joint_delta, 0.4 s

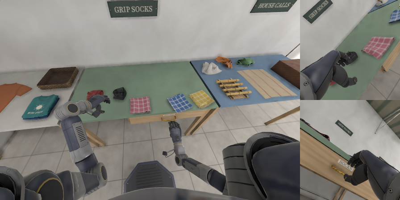R joints -67 -24 22 56 -128 -67 159, 410 -204 746, 85 1 -52, 52 1 85, 34, tips 15 22 124, 21 71 125, 4 71 125, -13 72 121, -28 74 109. L joints 17 14 2 107 31 -82 -36, 502 233 954, 19 -8 -98, -90 39 -21, 52, tips 15 -13 124, 21 -81 126, 4 -80 125, -12 -81 122, -27 -83 109. Torso joints 638. Base. Camera 107 -9 1492, 61 -7 -79, -12 -99 0

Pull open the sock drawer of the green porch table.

R490521516458489476517501t500500500i500500500l500500500 L499497500502495504505500t500500500i500500500m500500500r500500500l500500500 B500500500
